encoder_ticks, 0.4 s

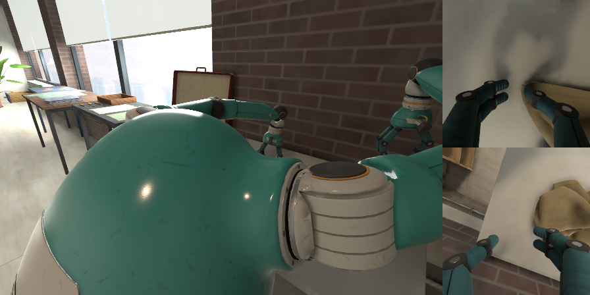R joints 113 63 -61 73 90 -102 -83, 624 -256 286, 9 0 -100, -48 87 -5, 55, tips 0 -37 145, 12 35 146, -12 35 146. L joints 109 43 -82 52 -89 87 -46, 660 203 101, -2 12 -99, 18 -98 -12, 24, tips 0 21 145, 12 -20 146, -12 -20 146. Torso joints 381. Base. Camera -164 -278 552, 67 64 -38, 69 -72 0
3336,2764,1352,2883,3072,885,1109,55,0,-37,145,12,35,146,-12,35,146,3294,2534,1112,2642,1030,3035,1523,24,0,21,145,12,-20,146,-12,-20,146,381,0,0,2048

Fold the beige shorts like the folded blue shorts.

3347,2708,1338,2810,3069,865,1151,43,0,-32,145,12,32,147,-12,32,147,3310,2538,1115,2645,1034,3053,1522,23,0,20,145,12,-19,146,-12,-20,147,381,0,0,2048
